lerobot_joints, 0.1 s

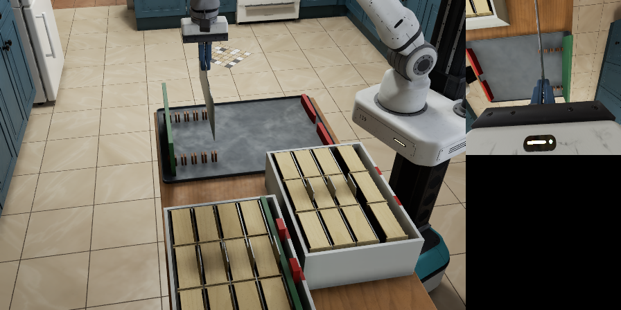R joints 14 36 61 0 83 -81, 680 -151 290, 1 -1 -100, 93 -38 1, 2. Torso joints 504. Base. Camera 1212 848 876, -41 -67 -62, -85 53 0
{"j1.pos": 13.6, "j2.pos": 35.5, "j3.pos": 61.0, "j4.pos": -0.3, "j5.pos": 82.8, "j6.pos": -81.4, "grip.pos": 2, "t1.pos": 503.8, "forward.pos": 0.0, "left.pos": 0.0, "turn_left.pos": 0.0}

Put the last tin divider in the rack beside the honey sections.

{"j1.pos": 9.6, "j2.pos": 29.8, "j3.pos": 70.4, "j4.pos": -0.1, "j5.pos": 79.3, "j6.pos": -77.4, "grip.pos": 0, "t1.pos": 503.8, "forward.pos": 0.0, "left.pos": 0.0, "turn_left.pos": 0.0}
